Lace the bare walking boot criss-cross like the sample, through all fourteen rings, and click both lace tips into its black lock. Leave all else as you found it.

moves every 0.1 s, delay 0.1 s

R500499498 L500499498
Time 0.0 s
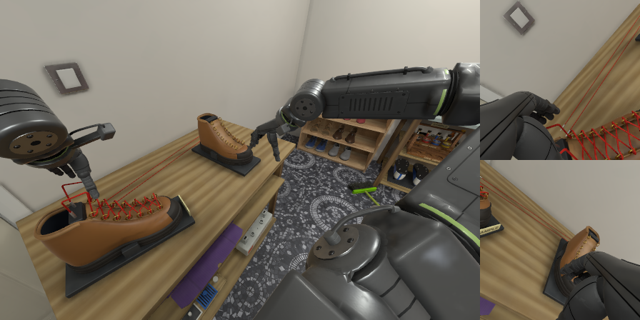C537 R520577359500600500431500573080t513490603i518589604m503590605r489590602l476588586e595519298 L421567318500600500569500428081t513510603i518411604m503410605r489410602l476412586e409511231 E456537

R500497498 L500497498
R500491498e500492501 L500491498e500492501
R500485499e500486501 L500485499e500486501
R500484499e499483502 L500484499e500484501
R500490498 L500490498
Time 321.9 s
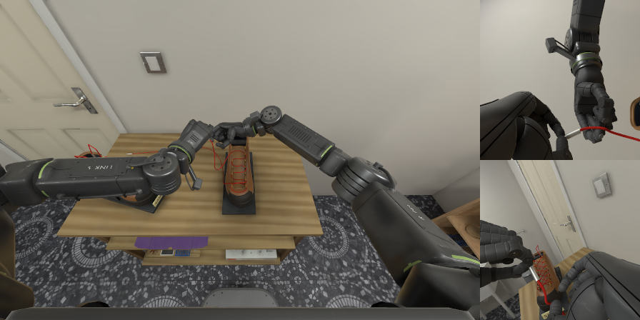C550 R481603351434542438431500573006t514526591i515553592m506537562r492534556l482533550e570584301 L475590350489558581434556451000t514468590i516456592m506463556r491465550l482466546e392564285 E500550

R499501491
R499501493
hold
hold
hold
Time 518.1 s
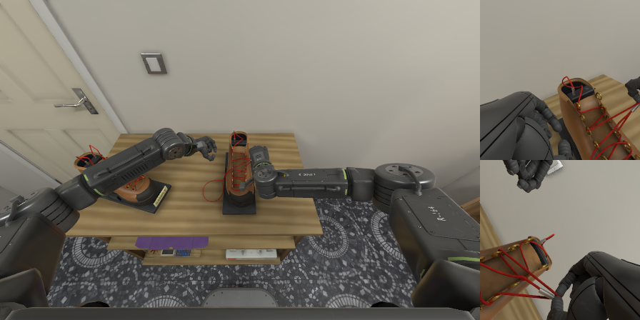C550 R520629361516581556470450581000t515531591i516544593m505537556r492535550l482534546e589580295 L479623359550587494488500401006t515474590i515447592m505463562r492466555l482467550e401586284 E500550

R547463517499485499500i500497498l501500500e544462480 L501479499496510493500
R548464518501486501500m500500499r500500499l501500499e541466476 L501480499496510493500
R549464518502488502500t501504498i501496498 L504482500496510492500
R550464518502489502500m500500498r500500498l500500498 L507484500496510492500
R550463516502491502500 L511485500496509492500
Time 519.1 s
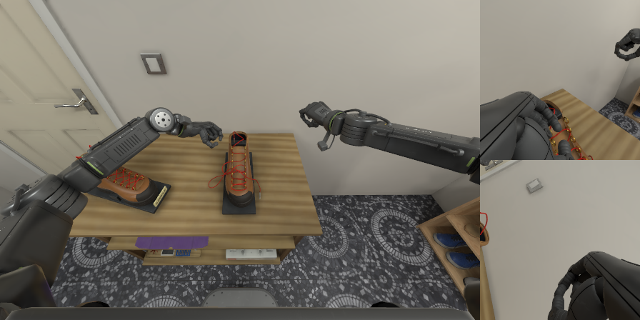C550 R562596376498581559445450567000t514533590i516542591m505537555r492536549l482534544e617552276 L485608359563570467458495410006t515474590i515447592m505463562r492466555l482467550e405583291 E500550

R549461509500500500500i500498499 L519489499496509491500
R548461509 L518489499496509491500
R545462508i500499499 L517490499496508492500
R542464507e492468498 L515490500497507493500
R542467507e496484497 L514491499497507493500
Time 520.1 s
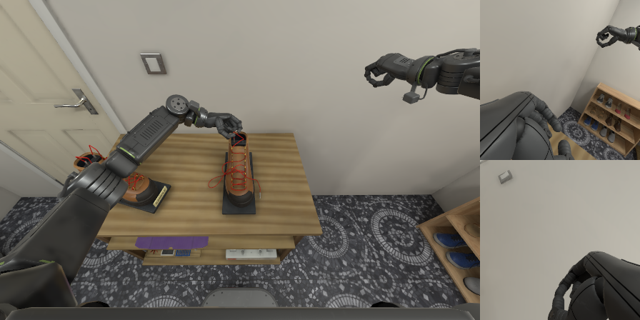C550 R605565384496580559446448566000t514533590i516542591m506537556r492535550l482534546e616529271 L501599358565549443435498424006t515474590i515447592m505463562r492466555l482467550e423585300 E500550

R540488506e493518520 L507494499498504496500
R529493504501500502500e492517518 L505496498499503497500
R516496502 L503497498
R507498500 L501497498500501499500
hold
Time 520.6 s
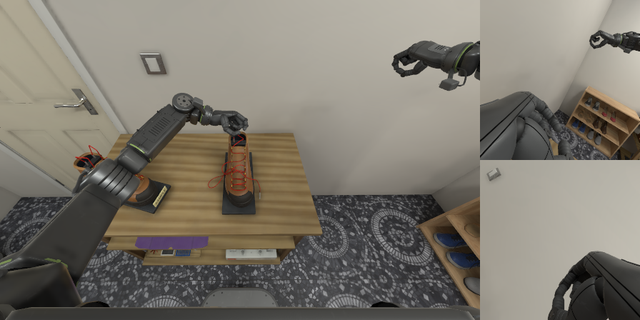C550 R621560387492580560447446565000t514533590i516542591m506537556r492535550l482534546e614536277 L505596358565543437430500428006t515474590i515447592m505463562r492466555l482467550e429584301 E500550

R499498498500500500500
hold
R498499498
L499500499
R497500498
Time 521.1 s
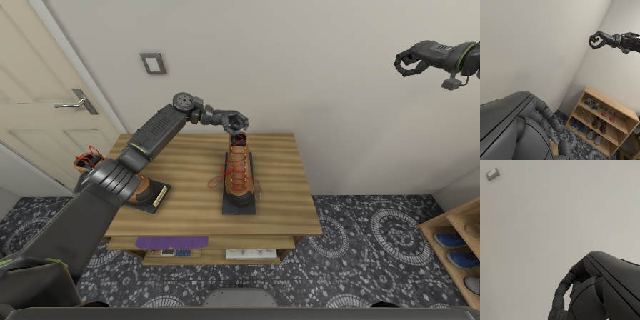C550 R622560387492580560447446565000t514533590i516542591m506537556r492535550l482534546e614536277 L505596358565543437430500428006t515474590i515447592m505463562r492466555l482467550e429584302 E500550

R490506495500501504500t500500499i500501499m500500501r500500501l501500501 L495501499501498501500
R480513492499501508500t500496500i499506500m500499503r500499502l500500501e510510490 L491503498501496503500
R469522488498502513500t500493501i499510501m500499504r500498503l500500501e514513483 L486505498502493505500
R461528485497502515500t500493501i499509501m500501503r500499503l500500501 L484506497503492506500
R455533483497503518500m500500502l500500501 L481507498504490506500
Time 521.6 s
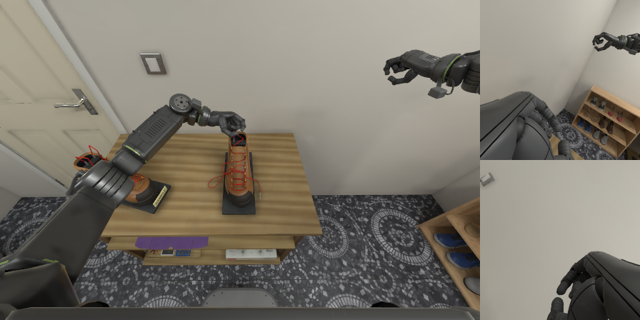C550 R615566385485579559455441567002t514528590i515550592m506536560r492533553l482534547e617539273 L502598358566547441434498425006t515474590i515447592m505463562r492466555l482467550e426585300 E500550

R452536483497503519500t500498500m500500502r500501502l501499503 L479508499504489507500
R452537483497503520500l500500501 L478509499504489507500
R452538483496502520500l500500501 L478510499504489508500
R452538483496502520500t500501500l500499501 L478510498505488508500
R452538483496502520500l500499501 L478510498505488508500e475495487
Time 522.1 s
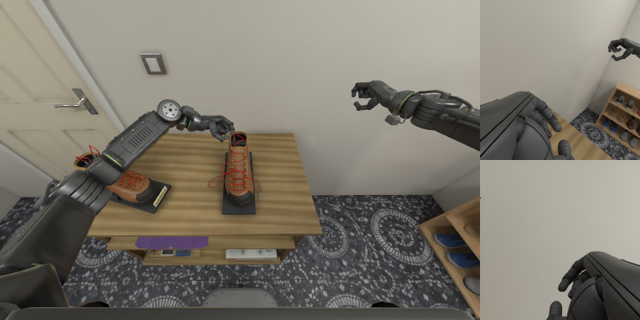C550 R593583379464575556477435572007t514525591i515553592m506537562r492534555l482534549e623548266 L494602359569558456448497415006t515474590i515447592m505463562r492466555l482467550e414586295 E500550

R453537483495503517500 L478510498504488508500
R454536483493503514500 L479511499504488508500
R455534484489503509500 L480513499504488508500
R457533485486503505500 L480515499504489508500
R457531486484502501500 L481517499504489508500
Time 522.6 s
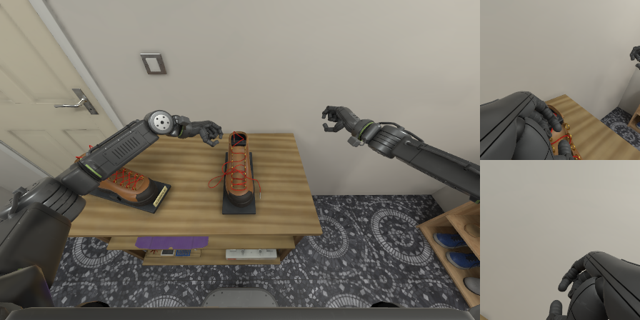C550 R572599372451571550495440580006t514526591i515553592m506537562r492534555l482533550e622566264 L484608360568569474466498406006t515474590i515447592m505463562r492466555l482467550e403584289 E500550

R457530487483502499500 L483519499504488508500
R458529487482502498500 L484521499505488509500
R458530487482502498500e486509520 L485522499505488509500
R458530487482502498500 L486523499505488508500
R458530487482502497500 L486523499504488508500
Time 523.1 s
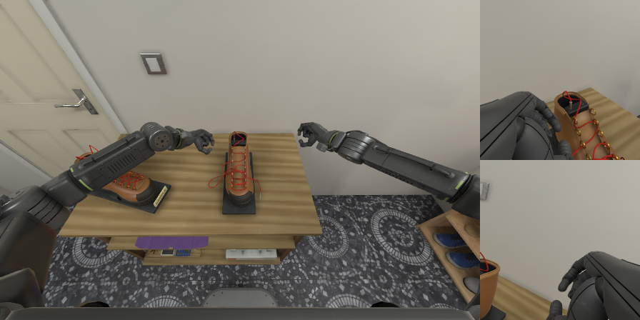C550 R554613366453583531498464593006t514526591i515553592m506537562r492534555l482533550e618570270 L477618361561579491484501401006t515474590i515447592m505463562r492466555l482467550e398583284 E500550

R459530487482502497500 L487522498504489507500
R459529487482502497500 L488519499504490507500
R462527488483502498500 L490516499503492506500
R467524490485501498500 L492514499503493505500
R475518492489501498500 L494511499502494504500
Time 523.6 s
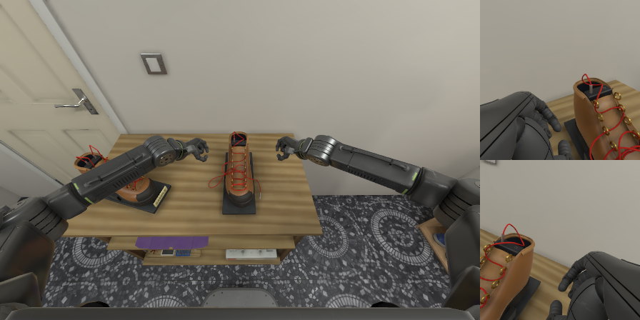C550 R536627361457590509500490600006t514526591i515553592m506537562r492534555l482533550e609575280 L471627361553585504499506400006t515474590i515447592m505463562r492466555l482467550e397587280 E500550

R483512494493501499500 L496508499502496503500
R491506496 L498504499501498502500
R496502497498500500500
hold
hold
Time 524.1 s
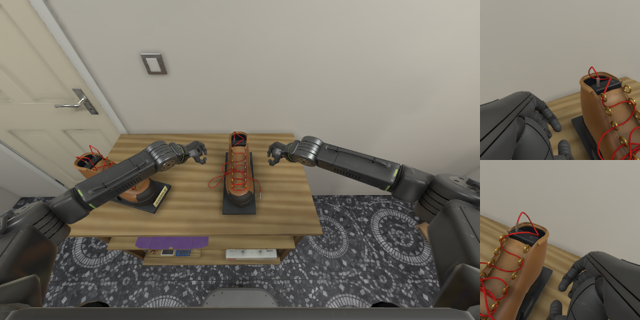C550 R530632359458591501501500600006t514526591i515553592m506537562r492534555l482533550e604578285 L470630362550586509503508400006t515474590i515447592m505463562r492466555l482467550e398590278 E500550

hold
R497499500504502499500
R492500500509504497500
R487500499513506496500e492515500
R484500499516507495500
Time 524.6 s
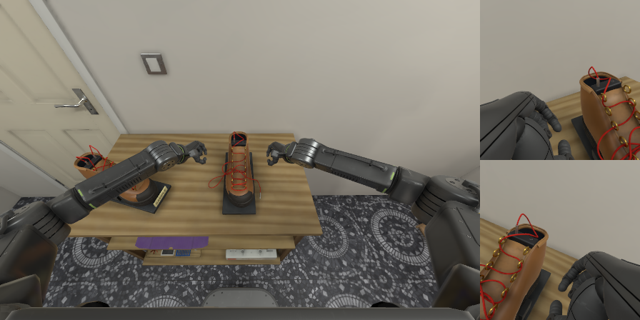C550 R528632359460591507503494600006t514526591i515553592m506537562r492534555l482533550e603579285 L470630362550586509503508400006t515474590i515447592m505463562r492466555l482467550e397590278 E500550

R482499499518507495500
R481499500519507495500
R480501499519503496500
R480503499517499497500
R481506499515492497500
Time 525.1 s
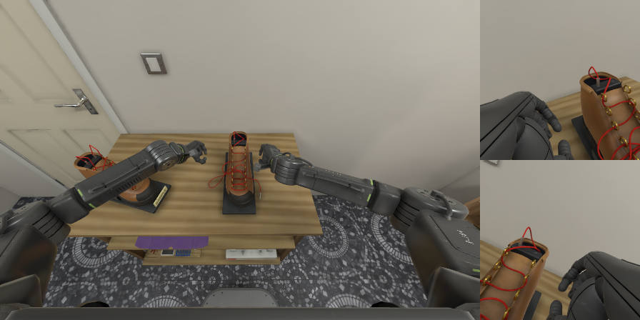C550 R521632361468588535510467594006t514526591i515553592m506537562r492534555l482533550e597589284 L470630362550586509503508400006t515474590i515447592m505463562r492466555l482467550e398590278 E500550

R481508499513487497500
R481509498511483497500e495504500
R482510498510481497500
R482510498510480497500
R482510498509480497500
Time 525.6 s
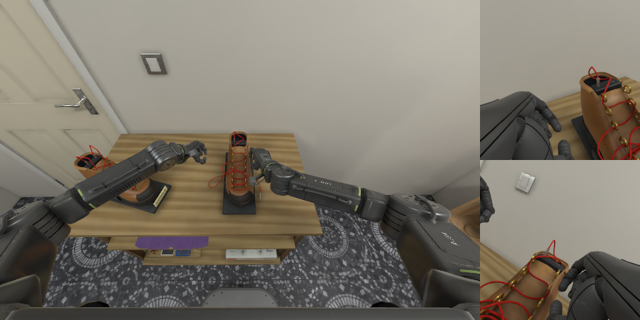C550 R512636361464583543488450586006t514526591i515553592m506537562r492534555l482533550e594594284 L470630362550586509503508400006t515474590i515447592m505463562r492466555l482467550e398590278 E500550

R482511500508483498500
R484512501507486498500
R486514503505490499500
R489513504503494500500
R493510504501497500500
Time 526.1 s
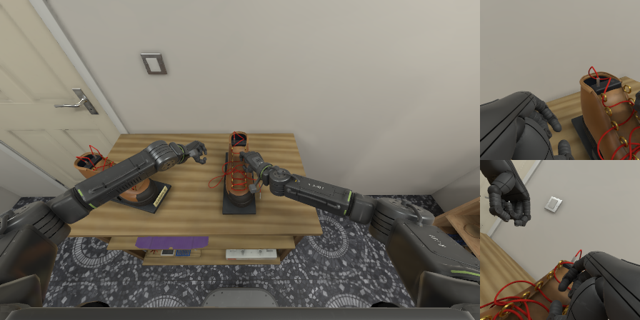C550 R504641362457579543467442575006t514526591i515553592m506537562r492534555l482533550e589598283 L470630362550586509503508400006t515474590i515447592m505463562r492466555l482467550e398590278 E500550

R496507502
R498503501
hold
hold
hold
R499502500
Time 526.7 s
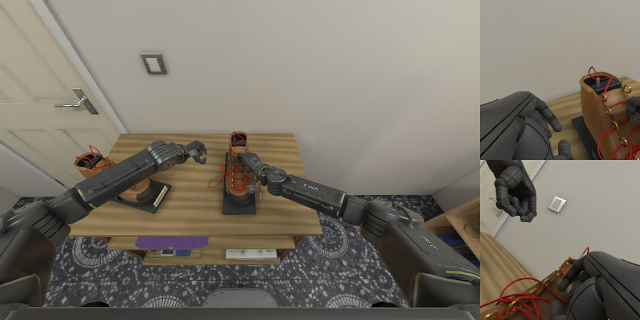C550 R502644363456579542466442574006t514526591i515553592m506537562r492534555l482533550e586601283 L470630362550586509503508400006t515474590i515447592m505463562r492466555l482467550e398590278 E500550

R497505501
R495508503
R493509504
R495508503
R497505502
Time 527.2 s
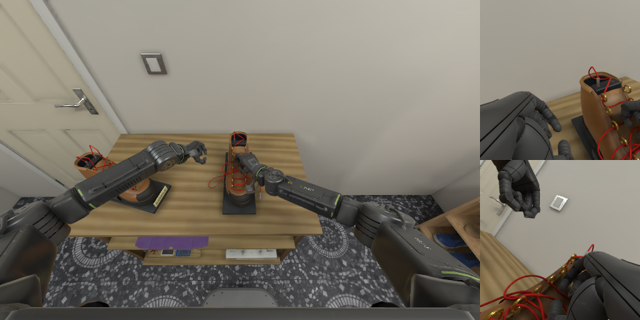C550 R500647365456579542466442574006t514526591i515553592m506537562r492534555l482533550e583603283 L470630362550586509503508400006t515474590i515447592m505463562r492466555l482467550e398590278 E500550

R499504501
hold
Rr500499502
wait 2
Rr500499503
hold
L500501501
Rr499500503
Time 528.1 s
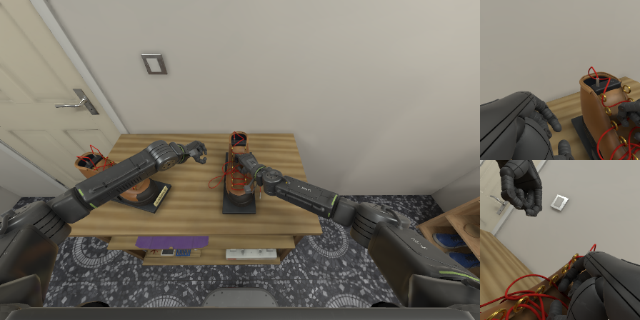C550 R500647366457579543466441573006t514526591i515553592m506537562r492533554l482533550e581603284 L470630362550586509503508400006t515474590i515447592m505463562r492466555l482467550e398590279 E500550

hold
hold
R501501500r500500504l501500500
R502499499499501501500
R503497499500504500500r500501503e504495503
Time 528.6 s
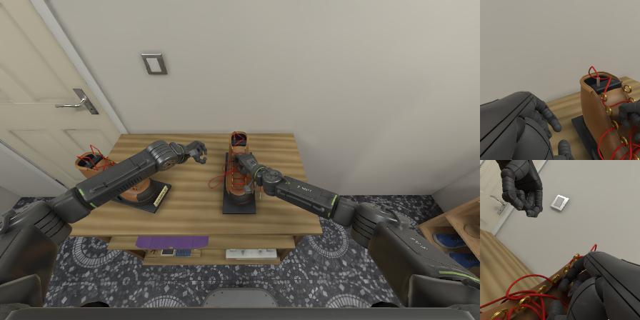C550 R500647365457579543466441574006t514527591i515553592m506537562r491533556l482533550e581604284 L470630362550586509503508400006t515474590i515447592m505463562r492466555l482467550e398590279 E500550

R504496498500508498500r500501502e503494505
R503496498500512496500
R501497497500516495500r501500500
R499498497500517494500r501500499
R499499497500517494500
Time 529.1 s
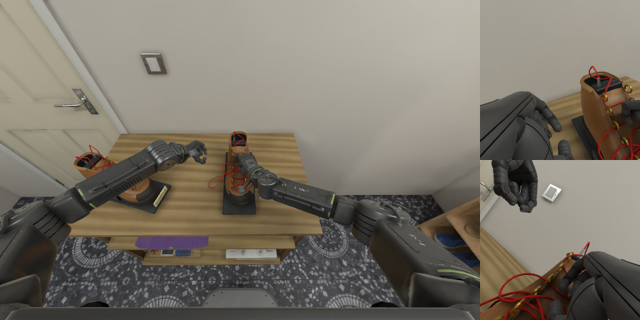C550 R501646364468581549476443578006t514527591i515553592m506537562r492534558l482533550e581602284 L470630362550586509503508400006t515474590i515447592m505463562r492466555l482467550e398590278 E500550

R499499498499514495500r500500498
R500499499500510496500
hold
R501500499500502499500
hold
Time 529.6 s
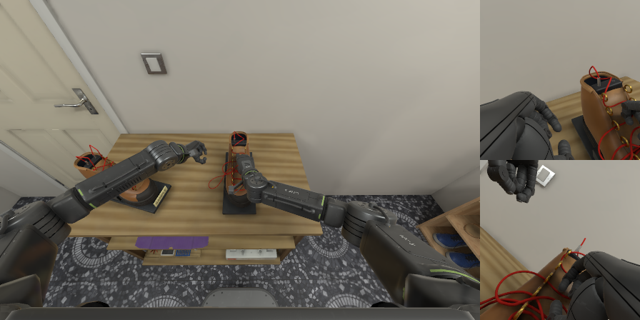C550 R501646364482583553486444582006t514527591i515553592m506537562r492534556l482533550e576604285 L470630362550586509503508400006t515474590i515447592m505463562r492466555l482467550e398590278 E500550

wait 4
L501499498
hold
hold
hold
R500500499
R500502500
R499503501
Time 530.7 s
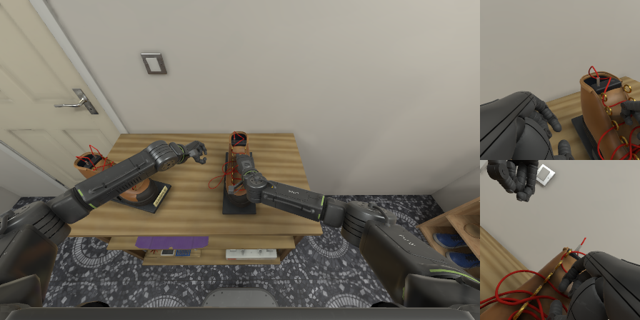C550 R501646364482583553486445582006t514527591i515553592m506537562r492534556l482533550e576604285 L470630362550586509503508400006t515474590i515447592m505463562r492466555l482467550e398590278 E500550

R499503501
R499503501
R500502500500501500500
hold
hold
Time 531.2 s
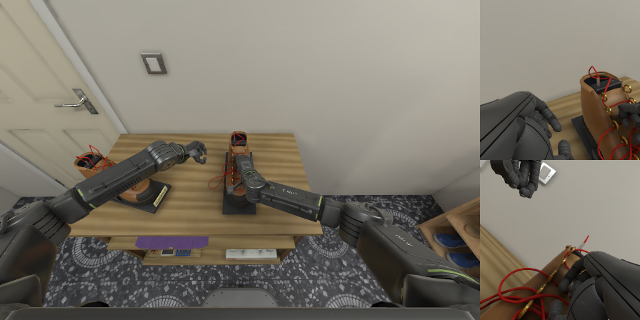C550 R500648365482583553486445582006t514527591i515553592m506537562r492534556l482533550e575605285 L470630362550586509503508400006t515474590i515447592m505463562r492466555l482467550e398590278 E500550

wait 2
Rt500504500i500495500
hold
Ri500494500
Rt500503500i501494500
Ri501494500
